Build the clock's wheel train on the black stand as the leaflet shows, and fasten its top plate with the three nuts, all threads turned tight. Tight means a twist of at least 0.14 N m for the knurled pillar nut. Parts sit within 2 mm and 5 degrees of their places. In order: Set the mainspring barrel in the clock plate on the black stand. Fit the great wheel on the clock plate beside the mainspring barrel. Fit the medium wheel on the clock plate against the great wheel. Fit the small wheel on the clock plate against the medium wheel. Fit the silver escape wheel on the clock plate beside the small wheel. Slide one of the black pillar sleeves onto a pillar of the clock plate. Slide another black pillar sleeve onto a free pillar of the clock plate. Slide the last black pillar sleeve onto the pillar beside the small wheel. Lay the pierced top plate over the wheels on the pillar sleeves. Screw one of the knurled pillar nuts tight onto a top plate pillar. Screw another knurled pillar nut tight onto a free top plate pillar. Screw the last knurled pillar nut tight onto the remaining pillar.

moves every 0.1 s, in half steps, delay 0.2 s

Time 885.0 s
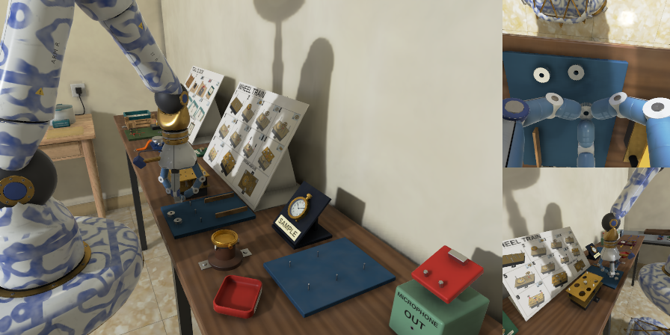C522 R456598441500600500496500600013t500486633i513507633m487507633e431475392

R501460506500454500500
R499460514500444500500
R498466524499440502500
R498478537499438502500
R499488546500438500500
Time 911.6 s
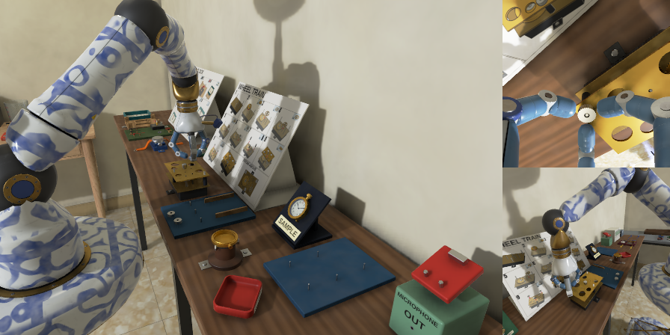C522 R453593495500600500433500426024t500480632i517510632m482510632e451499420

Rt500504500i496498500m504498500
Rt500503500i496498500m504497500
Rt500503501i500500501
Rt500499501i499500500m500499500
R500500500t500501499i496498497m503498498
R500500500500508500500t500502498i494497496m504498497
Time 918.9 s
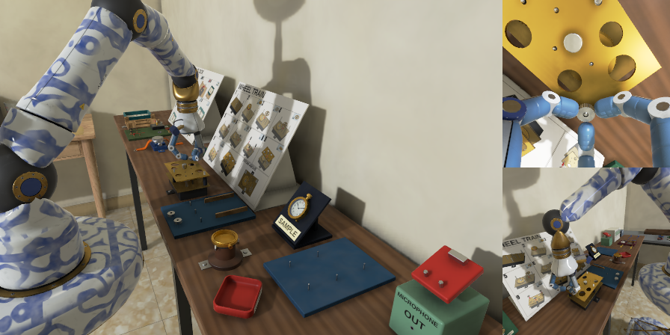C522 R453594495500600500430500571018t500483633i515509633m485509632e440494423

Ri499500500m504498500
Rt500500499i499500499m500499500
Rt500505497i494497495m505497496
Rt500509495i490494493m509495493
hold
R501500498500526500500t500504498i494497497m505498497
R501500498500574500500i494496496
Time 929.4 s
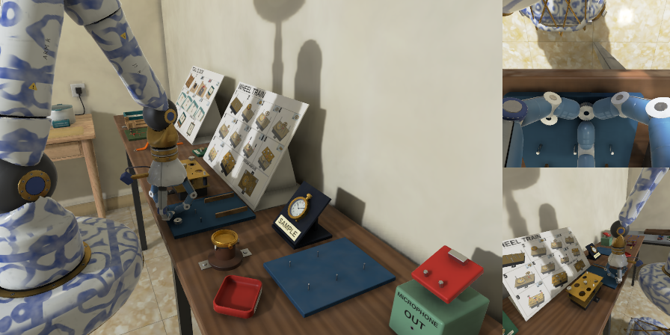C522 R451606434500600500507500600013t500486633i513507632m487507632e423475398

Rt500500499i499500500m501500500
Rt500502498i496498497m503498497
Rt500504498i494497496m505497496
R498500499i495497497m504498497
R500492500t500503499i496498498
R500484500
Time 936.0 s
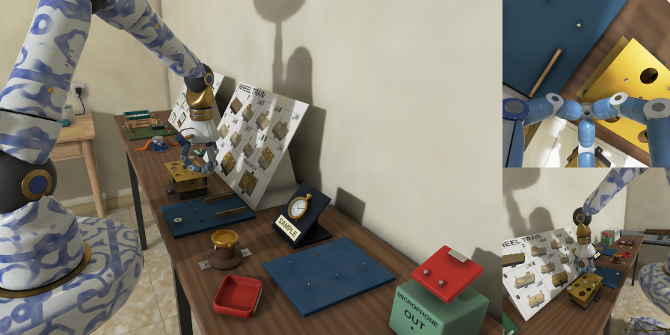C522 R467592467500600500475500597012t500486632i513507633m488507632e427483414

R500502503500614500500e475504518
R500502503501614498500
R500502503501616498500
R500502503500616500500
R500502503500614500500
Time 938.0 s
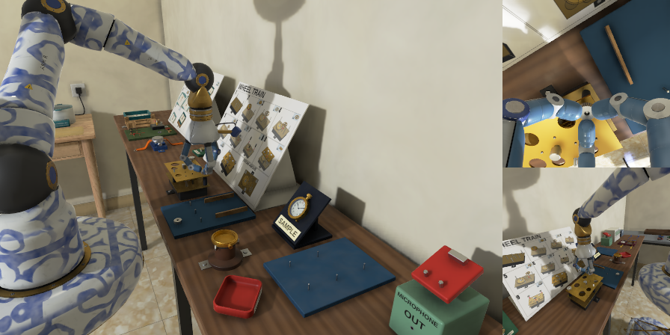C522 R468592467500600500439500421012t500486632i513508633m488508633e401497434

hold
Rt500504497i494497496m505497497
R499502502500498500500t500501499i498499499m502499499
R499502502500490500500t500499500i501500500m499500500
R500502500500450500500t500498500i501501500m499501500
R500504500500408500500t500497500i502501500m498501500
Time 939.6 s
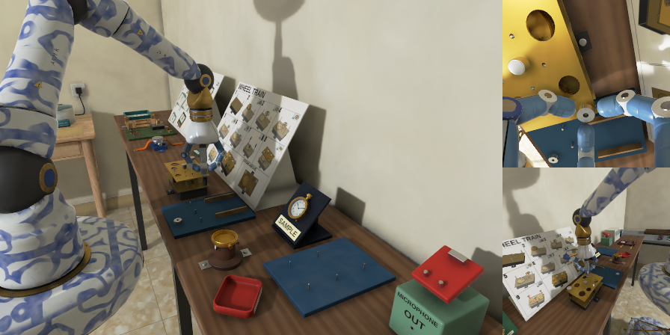C522 R468593467500600500599500483026t500479633i518510632m482510633e416486423

R500500500502388501500e520494485
R500500500502386501500
R500498500500386500500
R500498500499388502500
R500500500499388502500
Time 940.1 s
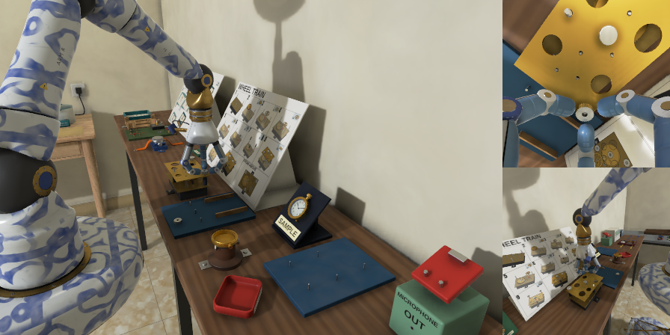C522 R468593467500600500553500585026t500479633i518510632m482510633e422484418

R500500500500386500500
R501498498500388500500
R501498498500388500500
R500500500500386500500e516498490
R500500500500386500500
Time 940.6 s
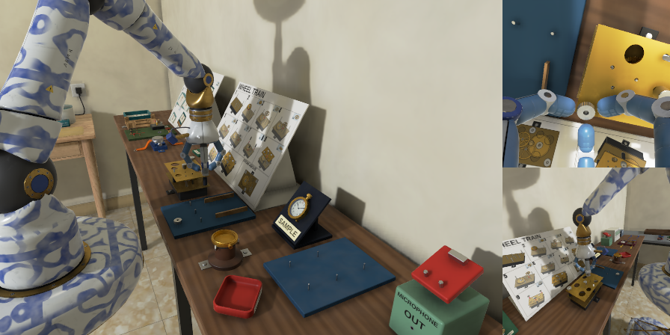C522 R468592467500600500461500592026t500479633i518510632m482510633e428483414

R500500500499388502500
R500500500499388502500
R500500500502386501500
R500498500502386501500
R501498498500386500500e513500490
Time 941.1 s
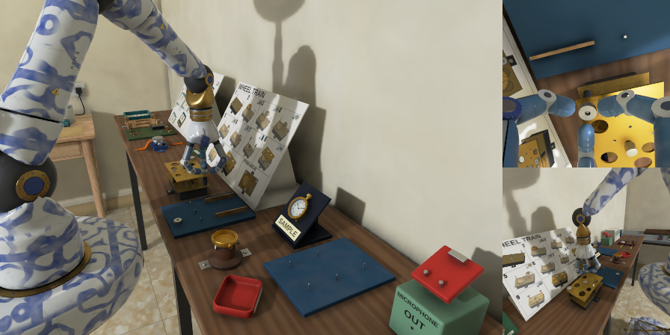C522 R467593467500600500400500498026t500479633i518510632m482510633e433483410

R500500500500396500500
R500500500500436500500
R500500500500476500500
hold
hold
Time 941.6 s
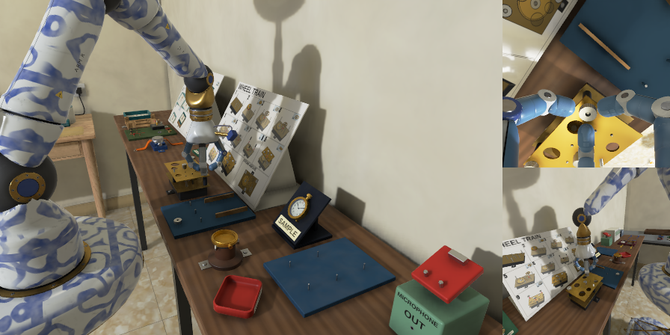C522 R468592467500600500420500441026t500479633i518510632m482510633e436483408

Rt500503500i498499500m502499500
Rt500505500i496498500m504498500
Rt500505500m504498500
Rt500505500i496498500m504498500
Rt500504500i496498500m504497500
Rt500504500i496498500m504497500
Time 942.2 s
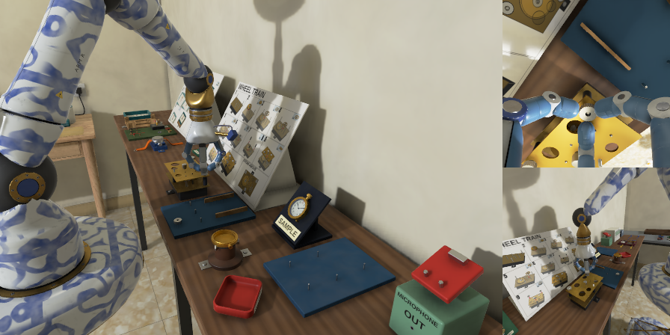C522 R467593468500600500419500441017t500484633i515509632m486508633e436483408

Rt500504500i501500500m501500500
Rt500500499i498499499m502499499
Rt500502498i495497497m505498497
Rt500502497i494497496m506496496
R501500498500508500500
R501502498500548500500i494498497m505497496
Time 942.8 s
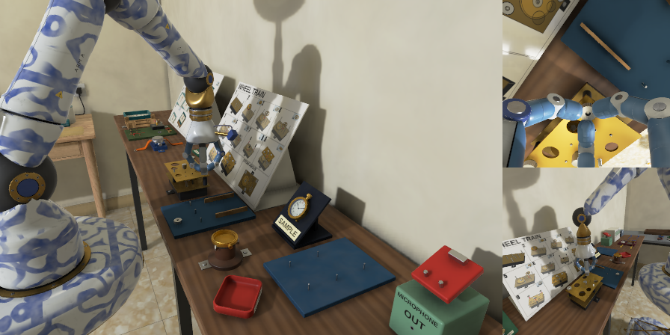C522 R467592467500600500419500441013t500487632i514507633m487507633e436483408

R498502499500590500500m506497496
R498502499500610500500t500503498i493497496
R498502499500616500500t500504498m507497496
R500502500500616500500t500505497i492497495m508496495
R500502500500614500500e476502517
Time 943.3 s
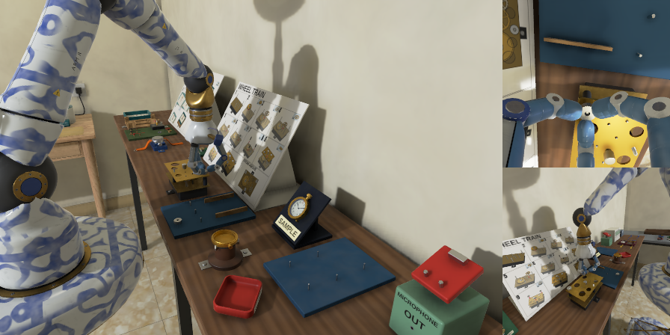C522 R468592467500600500403500525013t500486632i514507632m487507633e433483410

R499502502500614500500
R499502502500616500500
R499502502500616500500
R499502502498614499500
R499502502498614499500
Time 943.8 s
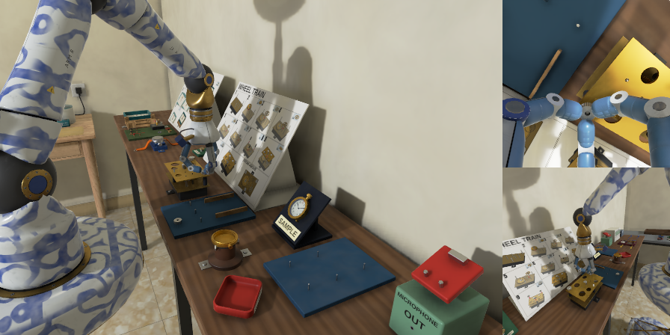C522 R468592467500600500466500594013t500486632i514507632m487507633e427483414

R499502502500614500500e475506518
R500502503500614500500
R500502503500616500500i491498496
R500502503501616498500
R500502503501614498500
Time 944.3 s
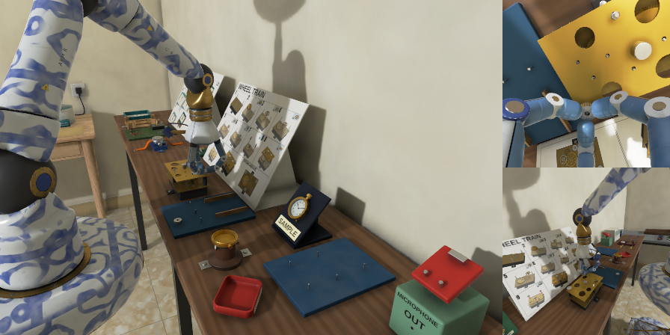C522 R467593467500600500574500567013t500486632i514507632m487507633e421484418

R500502503500614500500
R500502503500614500500e471512526
R500502503498616499500
R502502501498616499500
R502504501500614500500
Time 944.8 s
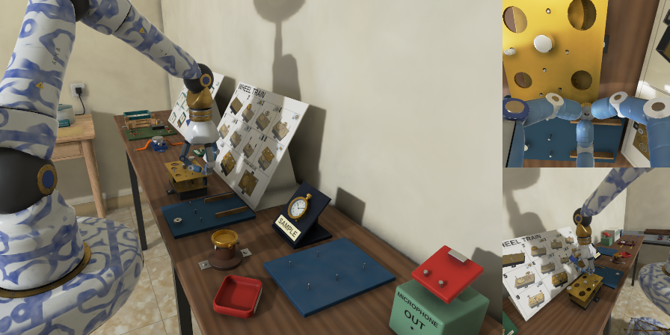C522 R467593467500600500597500477013t500486632i513507633m487506633e415487423

R502504501500614500500
R500504500500616500500
R500504500498614499500e467524527
R500504500498614499500
R500504500498616499500
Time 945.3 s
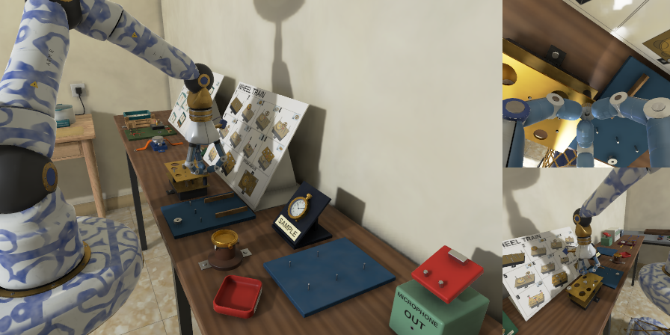C522 R467593467500600500516500401013t500486632i513507633m487507633e408491429

R500504500500614500500
R500504500500606500500e472530528
R500504500500568500500
hold
hold
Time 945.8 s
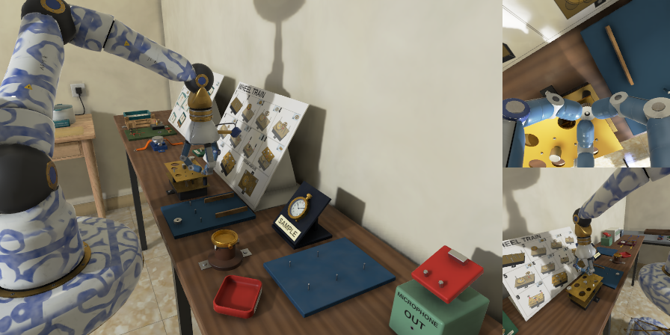C522 R468593467500600500439500421013t500487632i514507633m487507633e401497435

hold
Rt500502499i495499498m505498497
R498502499500492500500t500499500i499500500m501500500
R498502499500452500500i501500500m499500500
R500502500500408500500t500498500i502501500m498501500
R500502500500390500500t500497500i503501500m498502500
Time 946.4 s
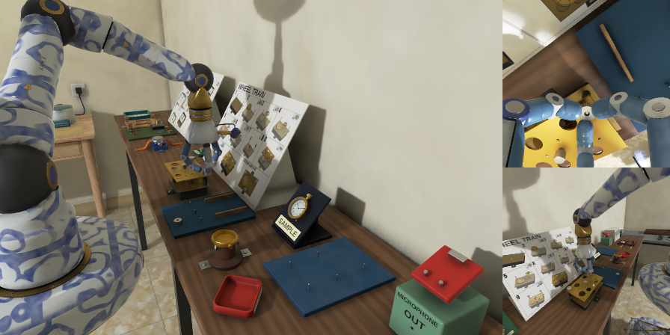C522 R467593467500600500450500413013t500486632i513508633m486506633e401496434

R500500500500386500500t500497500i503502500m497503500
R500498500502386501500t500495500i504502500m496504500
R500498500500386503500i503502500m497503500e528482479
R500500500500386500500
R500500500500386500500
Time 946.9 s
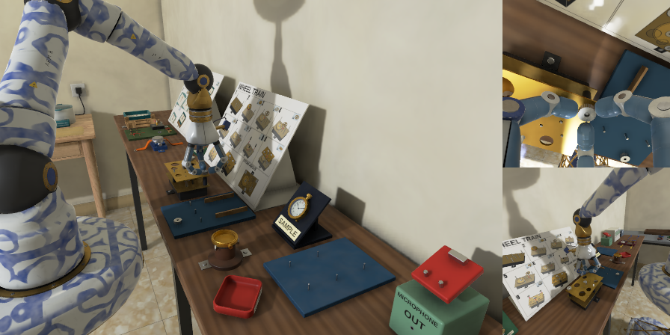C522 R467593467500600500560500420025t500480632i518510633m482510633e410490427

R501498498500388500500
R500498500502388501500
R500498500502386501500
R501500498500386500500e520492485
R500500500500388500500
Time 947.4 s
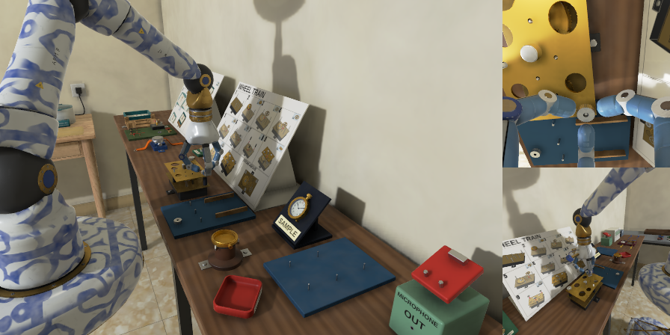C522 R467593467500600500600500505026t500480632i519510633m482511633e417486421

R500500500499388502500
R501498498499386502500
R500498500500386500500
R500500500502388501500
R500500500500388503500
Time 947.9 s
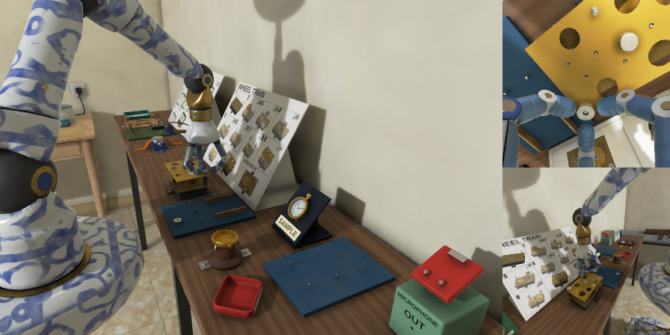C522 R467593467500600500543500590026t500480632i519510633m482511633e423484417

R500498500500386500500e516498490
R500498500500386500500
R500500500500388500500
R501500498500388500500
R500500500500386500500
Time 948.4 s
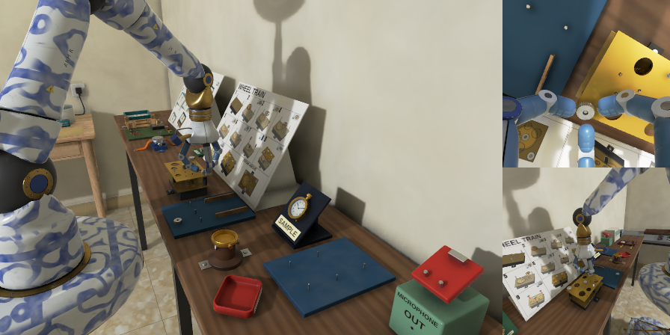C522 R467593467500600500442500581026t500480632i519510633m482511633e428483413

R500500500500386500500
R500500500499388502500
R500498500499388502500e515500491
R500498500502386501500
R500500500502394501500
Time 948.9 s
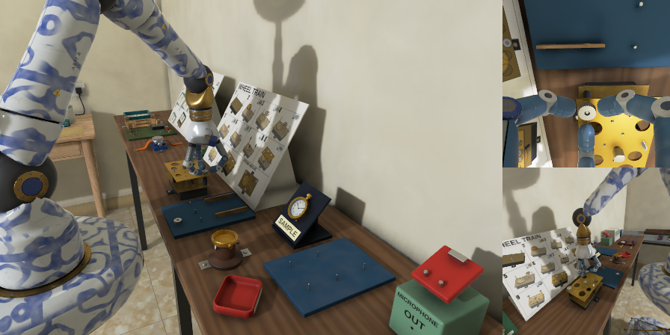C522 R467593467500600499401500488026t500480632i519510633m482511633e434483410

R501500498500436500500
R500500500500478500500
hold
R500500500500500500500
Rt500503500i497499500m503498500
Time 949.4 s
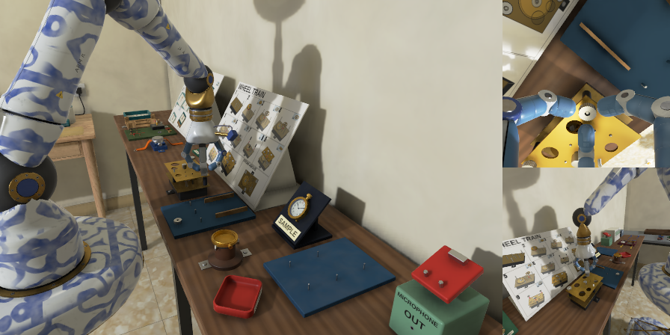C522 R467593467500600500420500441026t500480632i519510633m482511633e436483408

Rt500505500i495498500m505497500
Rt500505500
Rt500504500i496497500m505497500
Rt500503501i496497500m505497500
Rt500503501i496497500m505497500
Rt500504500i500500499m500500499
Rt500500499i498499498m502499498
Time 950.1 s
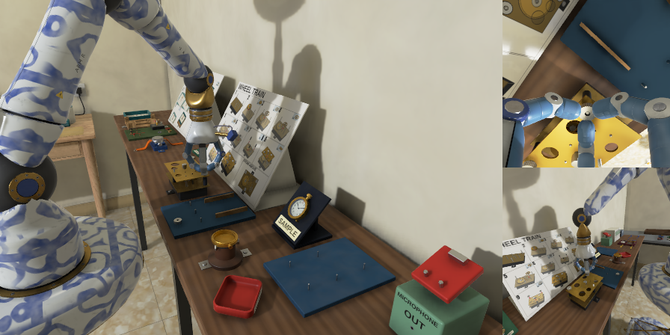C522 R467592467500600500419500441013t500486633i514507633m487507634e436483408

Rt500502497i495498496m505497496
Rt500503497i494496496m507496496
R501500498500508500500i494497497
R501502498500548500500i493497496
R500502500500590500500t500504498i492496496m508496496
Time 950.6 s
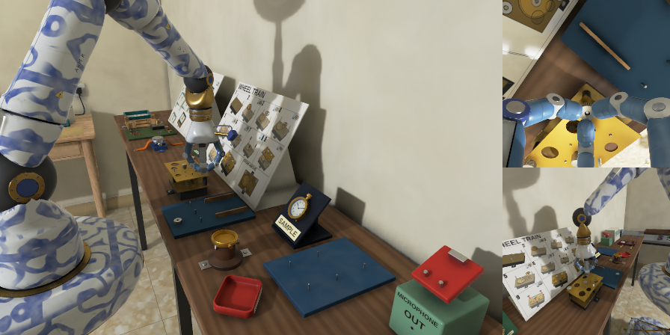C522 R467592467500600500419500441012t500487632i513507633m487507633e436483408

R500502500500610500500t500505497i492496495m509496495
R500504500500614500500i491496495m509495495e474500515
R500504500500614500500
R498504499498616499500
R500504500498616499500
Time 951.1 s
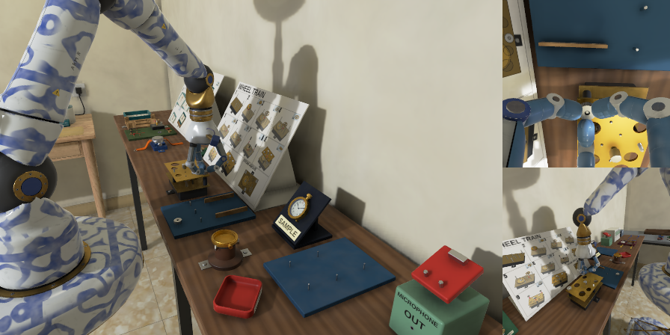C522 R467592467500600500403500525012t500486633i514507633m488507633e431483411

R500504500500614500500
R499504502500614500500
R499504502500616500500
R499504502500616500500e476506519
R499504502500614500500
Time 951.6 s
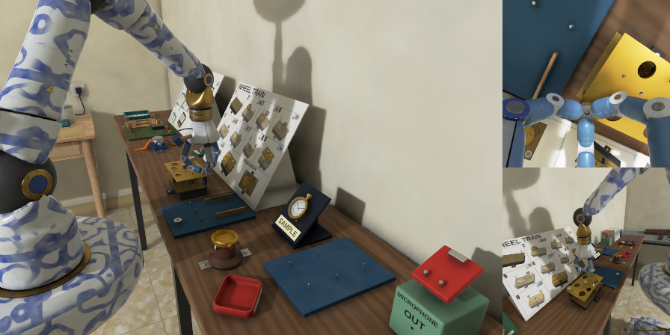C522 R467592467500600500476500597012t500486633i514506633m488506633e426483414

R499504502500614500500
R499504502500616500500
R499504502500614500500
R499504502500614500500e474510522
R499504502500614500500
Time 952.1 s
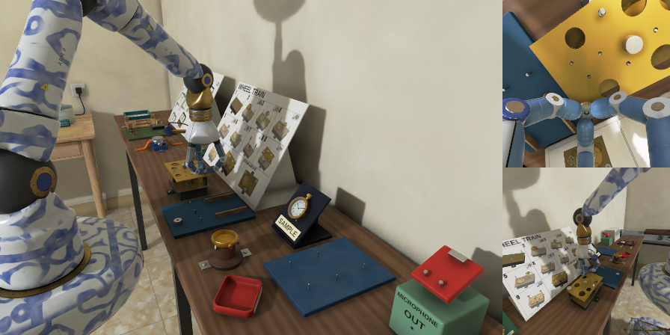C522 R467593467500600500581500559012t500486633i513506633m487506633e420484418

R500504503500614500500
R500504503500616500500
R500504503498616499500
R500504503498616499500e470518527
R500504503500614500500
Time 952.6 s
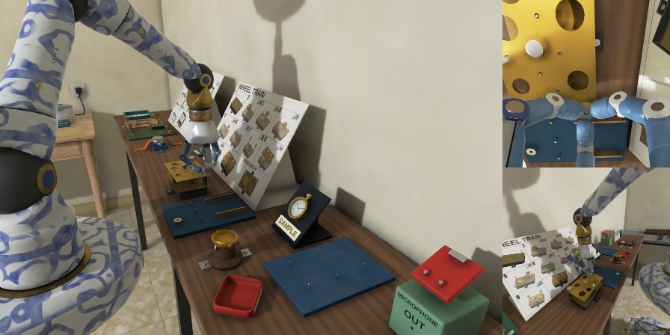C522 R467593467500600500590500457012t500486633i513506633m487506633e414487424

R500504503500614500500
R502504501500614500500
R500504500498616499500e467526530
R500504500498616499500
R500506500500614500500
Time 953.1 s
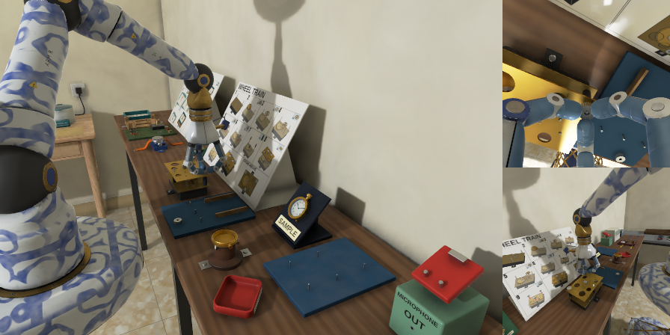C522 R467593467500600500505500400012t500486633i513507633m487506633e406492430

R500504500500606500500
R500504500498568499500
R500504500500526500500
hold
hold
